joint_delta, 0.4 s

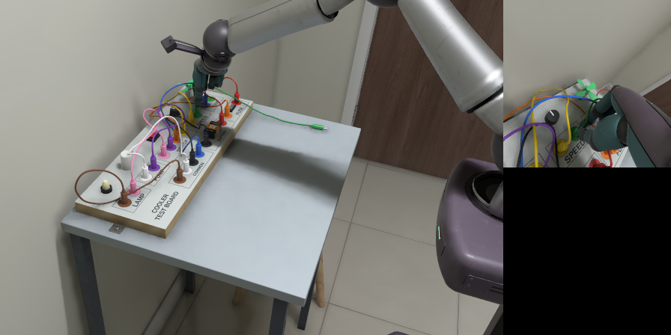R joints 18 56 9 67 -54 39 92, 719 -213 889, 13 6 -99, 42 -91 0, 0, tips 15 38 125, 16 53 126, 6 43 65, -10 40 58, -21 40 52. Torso joints 670. Base. Camera 288 787 1534, 22 -76 -61, -94 -32 7

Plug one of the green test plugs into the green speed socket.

R496516493498496491510500t501514495i502485495m500501498r500500500l500501499 B500500500
